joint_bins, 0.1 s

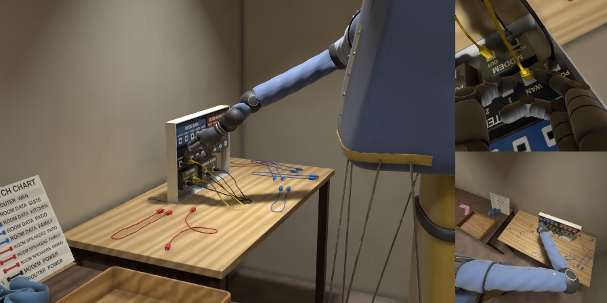R joints 10 81 -39 109 -15 -33 41, 734 -648 1003, 73 -13 -67, 52 74 43, 7, tips 0 -36 170, 15 12 178, -15 -25 119. Torso joints 916. Base. Camera 290 1586 1573, 12 -96 -23, -99 -13 0

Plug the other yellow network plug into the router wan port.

128 128 128 128 128 128 128 11 128 128 128 128 128 128 128 128 128 128 128 128 128
